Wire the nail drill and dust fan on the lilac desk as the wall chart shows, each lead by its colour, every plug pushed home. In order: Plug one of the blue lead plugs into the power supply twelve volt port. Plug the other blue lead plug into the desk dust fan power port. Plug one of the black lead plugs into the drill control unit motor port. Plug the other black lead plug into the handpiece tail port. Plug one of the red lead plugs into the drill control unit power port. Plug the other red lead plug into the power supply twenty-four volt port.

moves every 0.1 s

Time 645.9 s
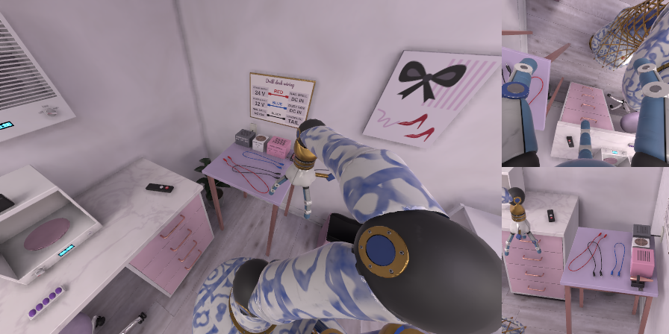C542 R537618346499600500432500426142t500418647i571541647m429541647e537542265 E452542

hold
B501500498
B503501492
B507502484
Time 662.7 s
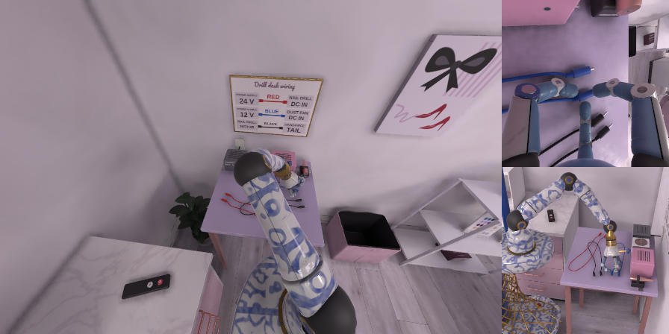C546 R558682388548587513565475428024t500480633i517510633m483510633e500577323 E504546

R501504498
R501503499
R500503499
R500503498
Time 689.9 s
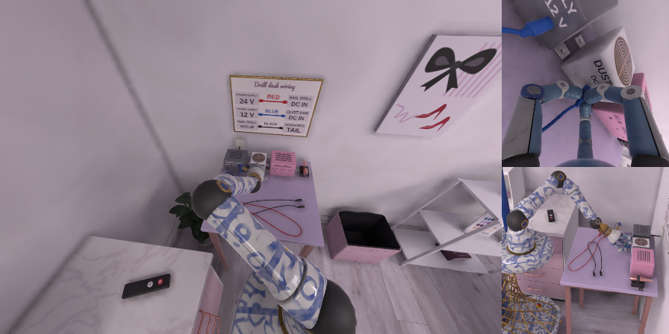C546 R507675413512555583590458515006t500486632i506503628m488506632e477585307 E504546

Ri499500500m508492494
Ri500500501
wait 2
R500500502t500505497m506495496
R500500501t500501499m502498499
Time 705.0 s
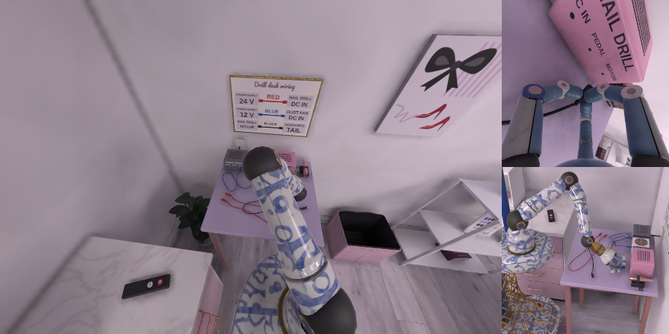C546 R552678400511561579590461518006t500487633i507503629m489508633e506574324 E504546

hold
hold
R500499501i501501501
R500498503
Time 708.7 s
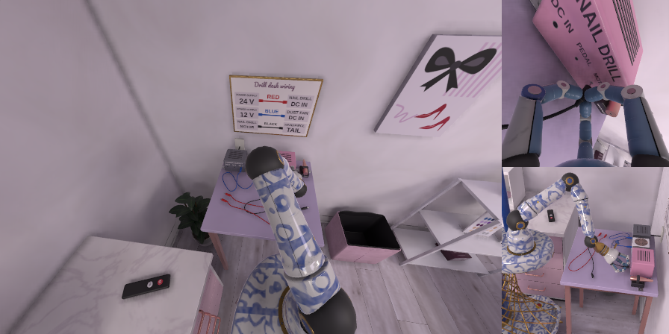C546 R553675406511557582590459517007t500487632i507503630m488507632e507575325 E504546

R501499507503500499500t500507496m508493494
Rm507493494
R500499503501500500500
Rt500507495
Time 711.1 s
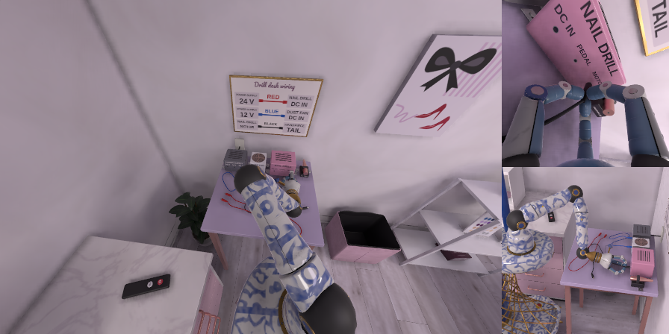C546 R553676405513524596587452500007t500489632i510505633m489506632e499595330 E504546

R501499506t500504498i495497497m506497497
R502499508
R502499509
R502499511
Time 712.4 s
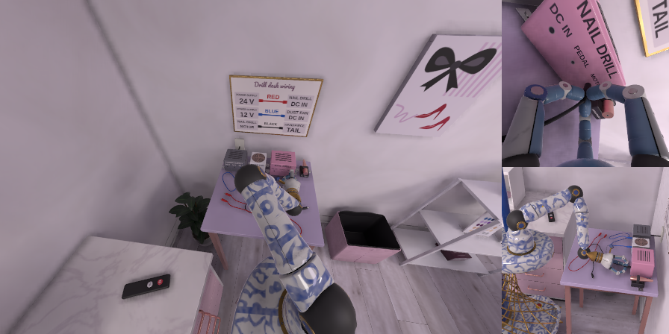C546 R553676407513524596587452500007t500489632i509505633m489506632e499596330 E504546

hold
R500500502
R500500500
R500500499
R500500498
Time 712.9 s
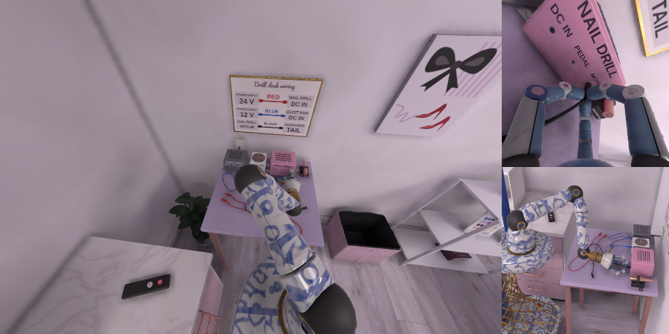C546 R553676406513524596588452500006t500490632i510505633m489506633e499596330 E504546

Rt500504498i494497496m506497496
Rt500505497i493496495m507496495
hold
Rt500506496i492495494m508495494
hold
Rt500502497i495497495m505497495
Rt500495499i502501498m498501498
R500499499t500491501i507504500m494504500
Rt500491501i508505501m493504501
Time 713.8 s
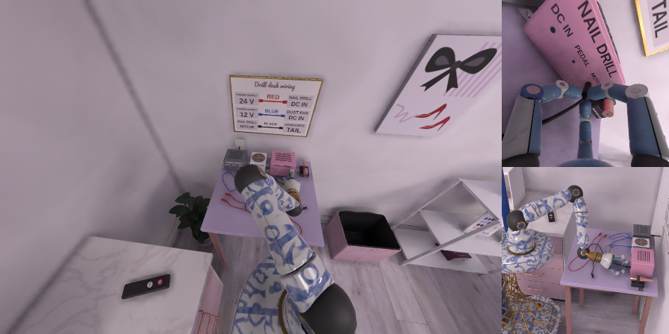C546 R553675406513524596588452500016t500483633i513507632m486508632e499595330 E504546

hold
hold
hold
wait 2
R500499499
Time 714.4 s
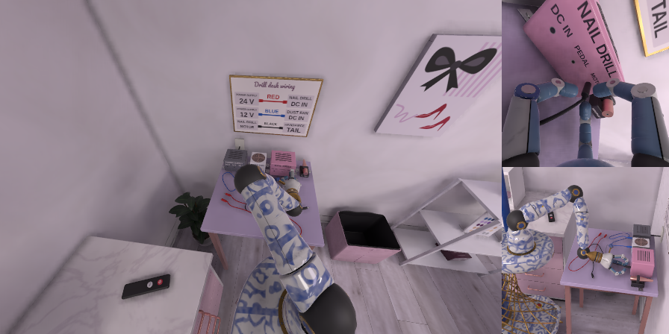C546 R553675406513524596588452500024t500480633i518510633m482510633e499595330 E504546

R500499497
R499499495
R498497492
R498495489499500500500t500498500i502501500m498501500
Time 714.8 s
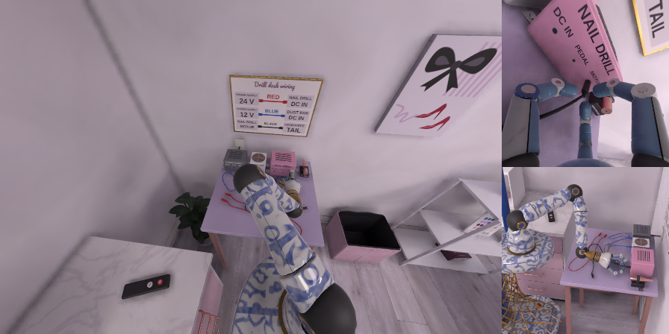C546 R552674403513524596588452500024t500480633i518510633m482510633e498594329 E504546

R499490484496503500500t500492500i507504500m493504500
R499485480493506501500t500491501i507504500
R500486480490510502500t500494500e492462478
R501490483487512503500e493462475
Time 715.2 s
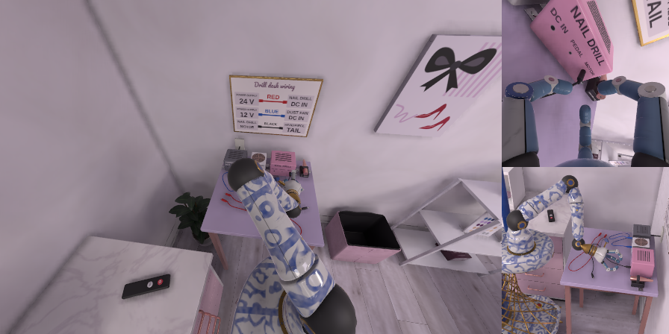C546 R553670395523535591588453496040t500471633i524514633m476514633e496583323 E504546

R501493485486513504500
R501495485486514505500
R502496484487514505500
R501496484487514505500
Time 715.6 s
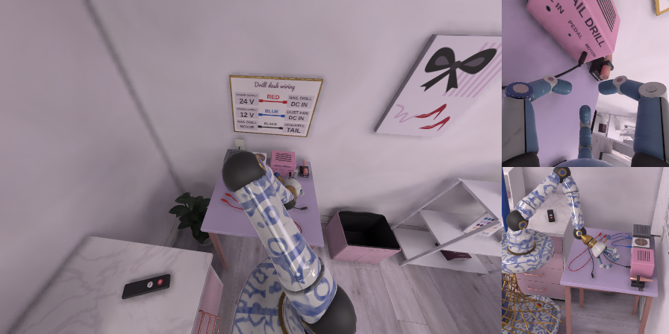C546 R554668388536553577590458488041t500471633i525514633m475514633e495569313 E504546

R502496484488515506500
R503497483488515507500
R503498482489515507500
R503498482490516507500
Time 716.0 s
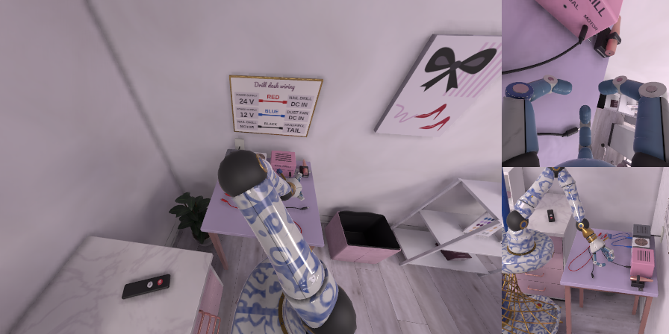C546 R555668380544568558590464475041t500471633i525514633m475514633e495562306 E504546

R503499482491516507500
R503501482492517507500
R504502481493518507500
R504503481494518506500
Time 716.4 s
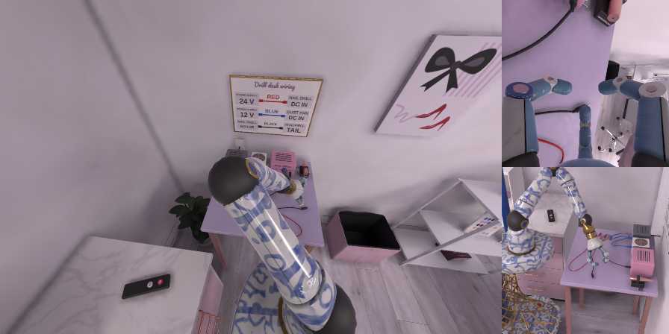C546 R556669371548579539585469457041t500471633i525514633m475514633e491562302 E504546

R505504482495518506500
R505505483496518506500
R504507483497518505500
R504508484497518504500
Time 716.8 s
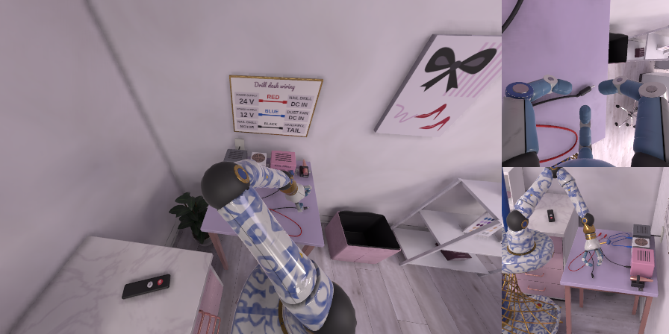C546 R558672363549584522573473437041t500471633i525514633m475514633e487566302 E504546

R504510486498516503500
R504512487499513503500
R503514490499509502500
R502515493
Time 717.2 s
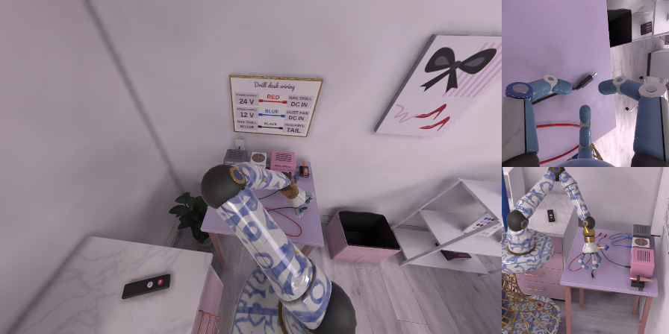C546 R560677358549586512563474427041t500471633i525514633m475514633e485571306 E504546

R501510497500501500500
hold
hold
hold
R501500500t500507500i495497500m505497500
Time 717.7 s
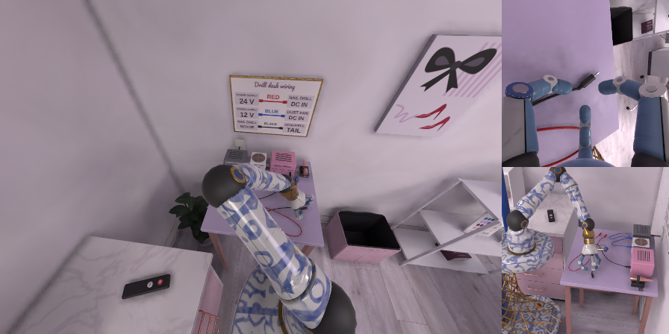C546 R560679358549586512563475426041t500471633i525514633m475514633e485572307 E504546

R502501501
R503502502500501501500i495497500m505497500
R504502502t500503500i496498500m504498500
R505502502t500502500i497498500
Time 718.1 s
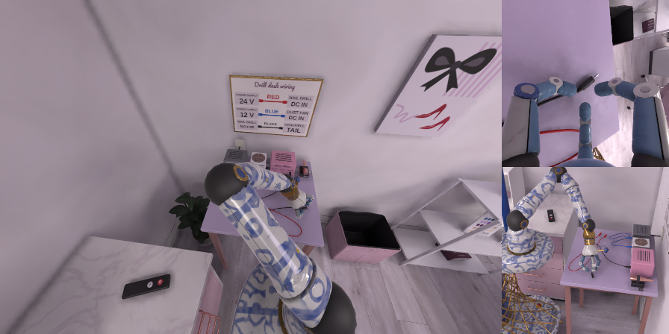C546 R561680358549587511562475426028t500478633i519511633m481511633e486573308 E504546

R504502502t500499500i498499499m502499499
R504502502t500502498i495497497m505497497
R504503501t500500499i499499499m501499499
R504503501500501500500t500502499i497498499m503498498
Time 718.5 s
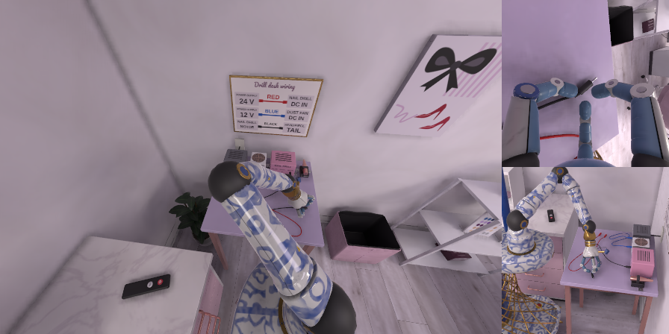C546 R563681359549587511562475426021t500479631i516509631m485509631e488573310 E504546

R503503501t500501501i502501501m498501501
R502503501
R502504501t500500501
R502504500i501501501
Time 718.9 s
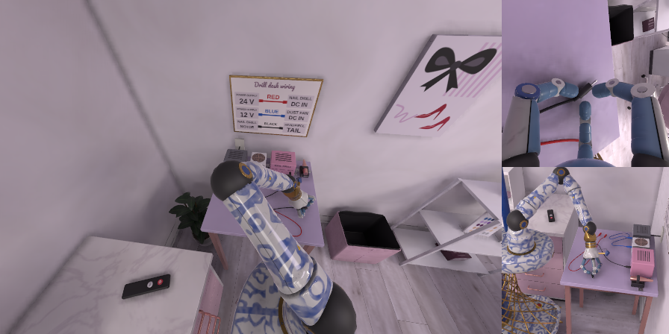C546 R564682360549587511561475425023t500480632i517510632m483509632e488574312 E504546

R502504500
R502504499
R501504499
R500504499
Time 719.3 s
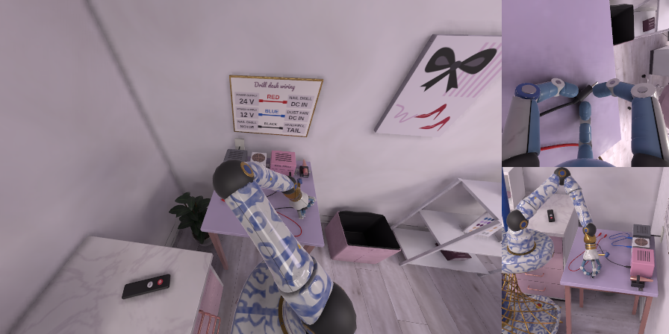C546 R565684359549587511561475425024t500480633i517510633m483510632e489575313 E504546

R500503499
R500500500
hold
hold
hold
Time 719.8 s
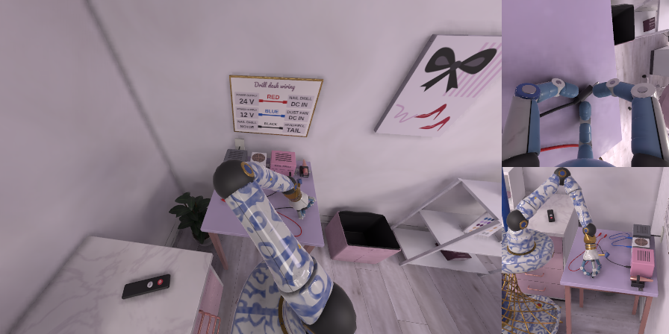C546 R564684359549587511561475425023t500480632i517510633m483510632e489575313 E504546

hold
Rt500499501
Rt500503500i497498500m503499500
R500501500t500505500i496497500m504498500
R500503500i496497500m504498500
Rt500504500i495498500m504498500
R501503499t500504500i495498500m504498500
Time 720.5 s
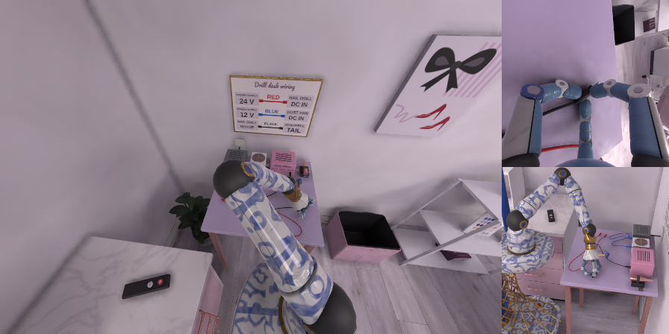C546 R564685360549587511561475425015t500485632i514508633m487508633e489575313 E504546

Rt500501500i497499500m500499500
Rt500500499i496498498m503498497
Rt500502498i495496497m505497496
Rt500501499i496497498m504497497
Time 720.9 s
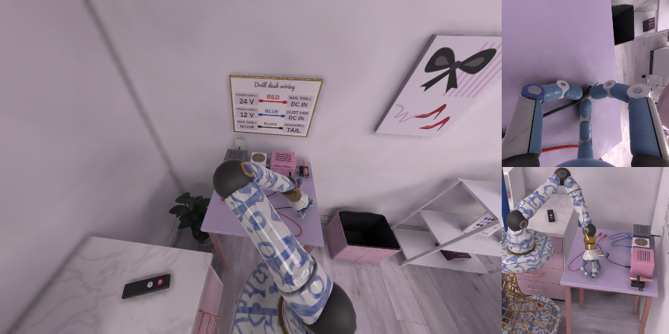C546 R565685359549587511561475425012t500486632i513508631m488507632e489575314 E504546

hold
Rt500502498m504497497
R500501500t500503499i497498500m505496497
R500494501
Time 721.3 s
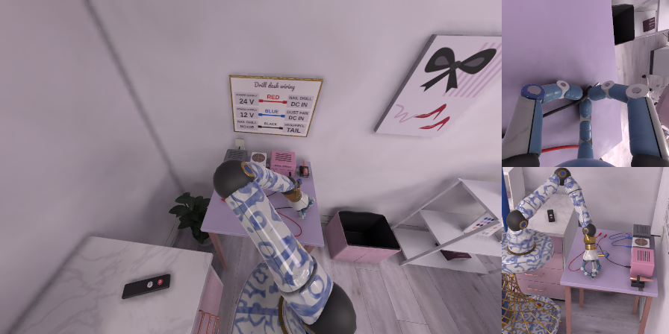C546 R565685359549587511561475425011t500487632i511506630m488507632e489575313 E504546

R501487503500499499500t500504497i496497499m507495495
R501484505501495496500t500506497i496498499m508494495
R501484507502491493500t500505497i498499500m506495496
R502487508503488490500i499500500m506494495
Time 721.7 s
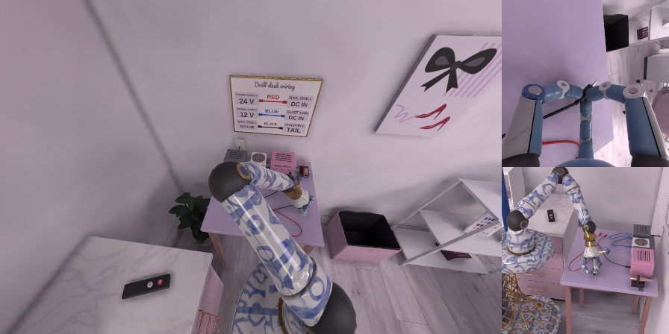C546 R565679361552584516565473429008t500487632i509505630m489507633e487573310 E504546

R502491508504487489500i500500501
R502493508505485489500t500505496m506493494
R502494509505484489500
R503495510506484490500
